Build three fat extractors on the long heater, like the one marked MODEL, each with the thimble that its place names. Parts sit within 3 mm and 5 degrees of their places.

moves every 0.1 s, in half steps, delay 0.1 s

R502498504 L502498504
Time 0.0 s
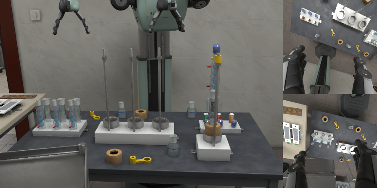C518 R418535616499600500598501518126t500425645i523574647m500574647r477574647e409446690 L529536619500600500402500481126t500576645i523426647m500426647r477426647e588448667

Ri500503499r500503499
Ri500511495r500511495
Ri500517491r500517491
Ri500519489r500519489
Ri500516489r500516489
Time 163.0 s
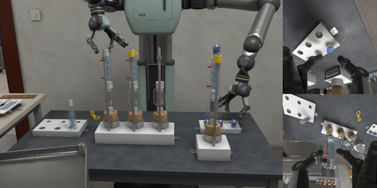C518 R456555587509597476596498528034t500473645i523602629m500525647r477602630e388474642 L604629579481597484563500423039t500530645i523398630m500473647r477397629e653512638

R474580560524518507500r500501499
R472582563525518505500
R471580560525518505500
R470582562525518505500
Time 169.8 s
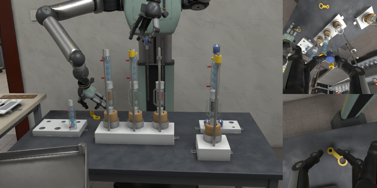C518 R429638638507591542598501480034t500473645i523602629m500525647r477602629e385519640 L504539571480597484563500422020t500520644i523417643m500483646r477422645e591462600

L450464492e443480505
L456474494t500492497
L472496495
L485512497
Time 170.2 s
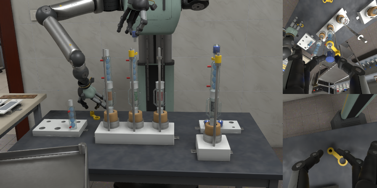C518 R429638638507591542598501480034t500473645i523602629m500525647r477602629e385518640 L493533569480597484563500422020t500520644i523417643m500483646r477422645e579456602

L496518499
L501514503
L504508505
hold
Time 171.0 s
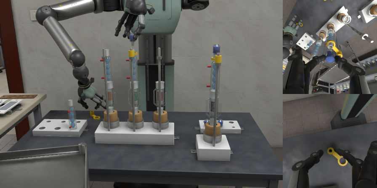C518 R429638638507591542598501480034t500473645i523602629m500525647r477602629e385519640 L491537569480597484563500422020t500520644i523417643m500483646r477422645e577458601

hold
L505498503
L507498505
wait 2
L503498502
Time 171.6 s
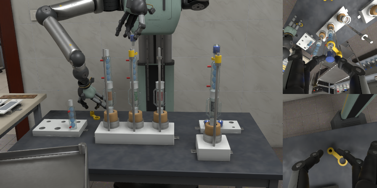C518 R429638638507591542598501480034t500473645i523602629m500525647r477602629e385519640 L492537569480597484563500422020t500520644i523417643m500483646r477422645e577458601

hold
R502500501
R503512499 L502504501
R503524499t500501500m500498500 L500510500
R502528501t500504500m500495500 L498514499501500498500
R502526501 L497514501
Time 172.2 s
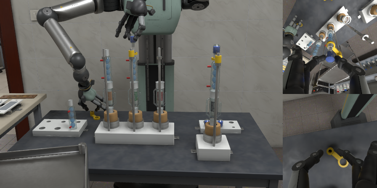C518 R429641638507591542598501480033t500474645i523602629m500524647r477602629e386520639 L491538568480597484563500422020t500520644i523417643m500483646r477422645e577458600

R502518501t500504500m500495500 L499514502
R502508501t500504500m500495500 L503516502
R502502501t500504500m500496500
Rt500504500m500497500 L503502502
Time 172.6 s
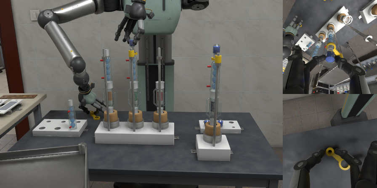C518 R429645638507591542598501480022t500478645i523602629m500518647r477602629e387523638 L491542568481597484563500422020t500520644i523417643m500483646r477422645e576460599

Rt500501500m500496499
Rt500508497i500498502m500485494r500497503
Rt500515494i500495505m500476489r500494505
Rt500515494i500492507r500494505 L503502502
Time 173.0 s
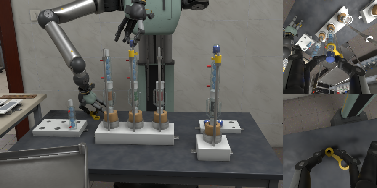C518 R429645638507591542598501480016t500481644i523602630m500515646r477601630e387523638 L491542568481597484563500422020t500520644i523417643m500483646r477422645e576460599

Ri500493506m500479491r500494505 L503508502t500493498i500496497m500510497
Ri500494505m500480491r500494505 L503510502t500498499i500498499m500503499
Rt500513496i500494504m500481492r500493505 L503506502t500501500i500499500m500499500
R502488501t500512496i500495503m500482492r500493505 L503504502
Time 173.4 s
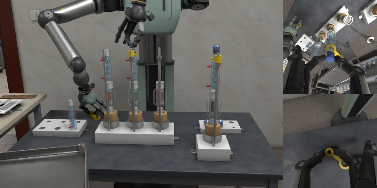C518 R429645638507591542598501480015t500481644i523593637m500514646r477594636e387523638 L491544568481597484563500422021t500521644i523417644m500481646r477422645e576461599

R502476501i500497502r500493504 Lt500501500
R506458499500498500500t500511496i500495503m500483493r500494504 Lt500501500m500500499
R509440497500496500500t500510496i500494503m500484493r500495503 L503496502t500504500i500497498m500496500r500495498
R518422488500488500500i500496502m500485494r500496502 L503488502t500508500i500492495m500491500r500489494
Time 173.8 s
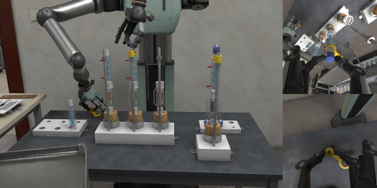C518 R430639637507591542598501481016t500481644i523587641m500515646r477586642e386520639 L491544568481597484563500422024t500522644i523416643m500480646r477422645e576462599

R525410481500480500500i500496502r500498501e507454476 L503478502i500489493r500484491
R530410477502470501500i500496502r500498501 L505462503t500504500i500491493m500495500r500484490
R529418479502466501500t500509497i500496502r500498501 L509450504m500499500r500487491e501472516
R529426479502464501500i500497501m500485494 L523452506i500496497r500491493
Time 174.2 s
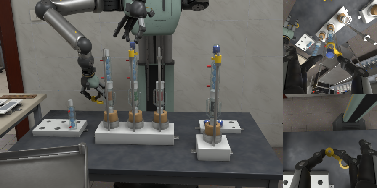C518 R435620633500591542600501498016t500481644i523582644m500515646r477583643e387511636 L491538568481597484563500422039t500529645i523408638m500472646r477405635e576460600

R526438484502462501500i500497501e539452449 L540470508500502500500i500489491e511488505
R525444485502464501500e545444448 L563494511500504500500e560502505
R524442483502464501500e547438452 L581514512498504503500i500493494e584510504
R526442484500464500500e551438457 L594530515498506503500r500499499e598522506
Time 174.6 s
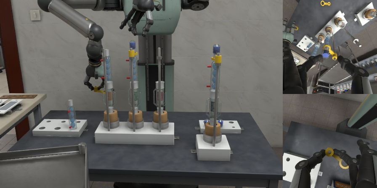C518 R440607628489591541597501525016t500481644i523578645m500515646r477581644e394501626 L501534570480597484562500421038t500529645i523399631m500473646r477398630e584456602

R526442484500462500500m500486495r500498500e553432461 L600542517498510503500e598532509
R524444483502464501500e553440468 L597548518498512503500e599538514
R521442480502464501500r500498501e555436472 L592552517498514503500e597544518
R520444477500464500500m500486495r500498501e556432478 L587558514498514503500e592548522
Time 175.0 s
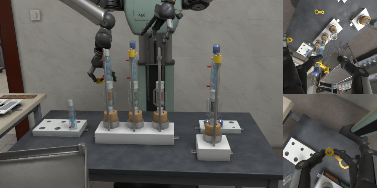C518 R445595624478590536586501551016t500481644i523578645m500515646r477579644e405487619 L522544573477596484556500417038t500529645i523398629m500473646r477398629e606462605

R521446476500464500500t500508497m500487495e555436484 L584562511498514503500e587552525
R520446477500464500500m500488495e557434491 L583566510499514504500e582556532
R517446475500464500500t500507497e556434497 L580570511499514504500e577558536
R516448472500464500500t500507498e546446500 L577572511498514503500e569556537
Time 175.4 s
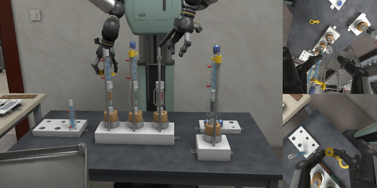C518 R449583618469590529569501572016t500481644i523578645m500515646r477578645e417472616 L540558575472595486546500411038t500529645i523398629m500473646r477398629e626473611

R518448471500464500500e544452503 L575574510498512503500
R515448471502464501500e551442511 L569576509497512505500
R514448469500464500500e550440515 L569578509497514505500
R514450469500464500500e539450517 L568578507498514503500
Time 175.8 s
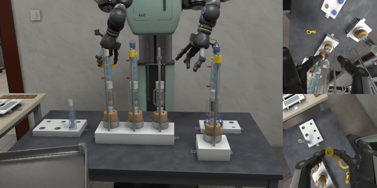C518 R452571611462590520547500589016t500481644i523578645m500515646r477578645e427459617 L556575577467594487537500407038t500529645i523398629m500473646r477398629e640486621

R513452467500464500500 L566580506498514503500
R509452465500464500500 L564582505498512503500
R509452462500464500500 L563582504498512506500
R510454464500464500500 L562582506498514506500
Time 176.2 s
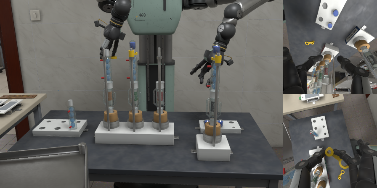C518 R456561603458590509521500598016t500481644i523578645m500515646r477578645e433450621 L571593579463592490527500404038t500529645i523398629m500473646r477398629e649496630

R510454464500464500500 L560580507498512503500
R509454462500464500500m500489496 L556580507498510503500
R507456461500464500500e508488510 L550582505499508502500e501536506
R507458458498464499500e511474522 L539576503499506502500e498538499
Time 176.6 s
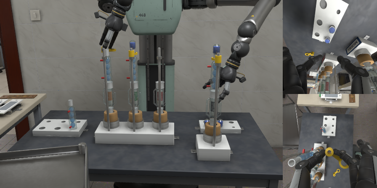C518 R458551594457590497493500600016t500481644i523578645m500515646r477578645e437443626 L584611580459591493518500402038t500529645i523398629m500473646r477398629e652503635

R505458457498464499500 L528566505
R507456458497464501500 L517552504
R507458458500464500500 L508540503
R506456453500466500500m500490496 L501528503
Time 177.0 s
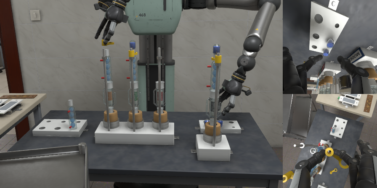C518 R460542584459590485466500594016t500481644i523578645m500515646r477578645e438438631 L590625580458591494516500401038t500529645i523398629m500473646r477398629e651510634

R506454448498466499500 L496518502
R508456445498470499500 L499508502
R511460442500476500500
R511470442500482500500
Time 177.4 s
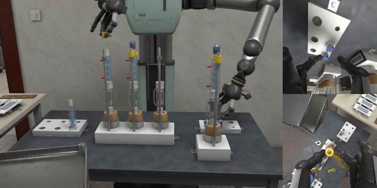C518 R462532571464590476445500584016t500481644i523578645m500515646r477578645e438436634 L590629580459591493517500401038t500529645i523398629m500473646r477398629e650512632

R510484446498488499500 L499498502
R507506458497492501500
R502524472
R501530488498498499500
